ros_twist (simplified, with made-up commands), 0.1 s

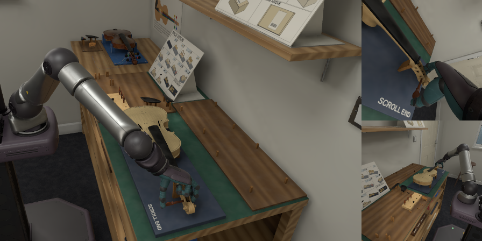R 471 -546 69, 0 -27 -96, 100 1 0, 80, tips 15 0 125, 24 95 126, 6 95 125, -10 42 57, -22 41 52. Base. Camera 169 -1175 775, 36 78 -52, 92 -37 8

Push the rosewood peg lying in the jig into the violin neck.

twist: {linear: {x: 0.000, y: 0.000, z: 0.000}, angular: {x: 0.00, y: 0.00, z: 0.00}}
gripper: {position: 0.059}
thumb: {thumb_x: 0.010, thumb_y: 0.146, thumb_z: -0.038}
index: {index_x: -0.001, index_y: -0.073, index_z: -0.009}
middle: {middle_x: 0.000, middle_y: -0.074, middle_z: -0.009}
ring: {ring_x: 0.000, ring_y: 0.000, ring_z: 0.000}
little: {little_x: 0.000, little_y: 0.000, little_z: 0.000}
cmd_vel: {linear: {x: 0.000, y: 0.000}, angular: {z: 0.00}}
